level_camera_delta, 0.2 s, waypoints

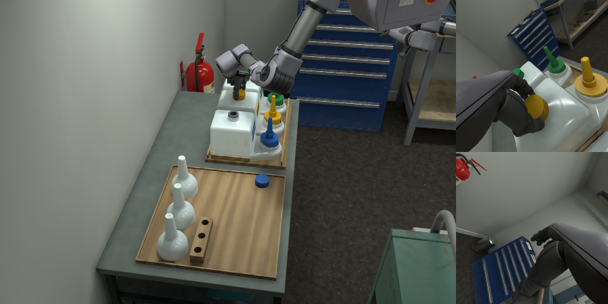R 695 905 1822, 10 77 63, -54 -49 68, 96, tips 15 -12 123, 26 105 124, 5 106 125, -16 106 122, -40 102 103. L 32 1041 1656, 0 100 1, -32 1 -95, 44, tips 17 -17 124, 23 -77 125, 5 -76 125, -12 -42 56, -28 -40 51. Base. Camera 1234, -1 63 77, 100 1 0

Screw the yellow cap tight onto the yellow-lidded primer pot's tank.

R501500500t500500500i500500500r500500500 L501503499499518500485t502460486i498522495m500521493r500500500l500501501 B500500500
